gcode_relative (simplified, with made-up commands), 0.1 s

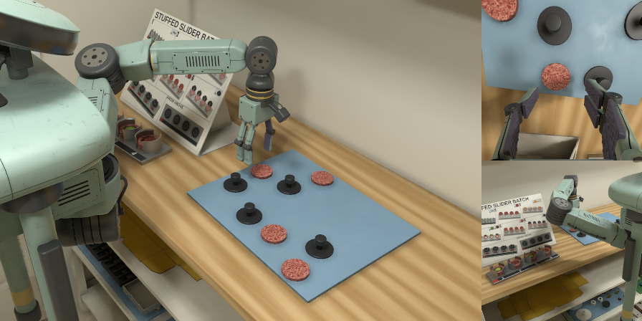R 681 41 74, -1 0 -100, -99 -11 1, 72. Base. Camera -61 -776 757, 54 64 -54, 77 -64 2

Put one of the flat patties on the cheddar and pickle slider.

G91 G1 X3.0 Y-2.2 Z-1.6
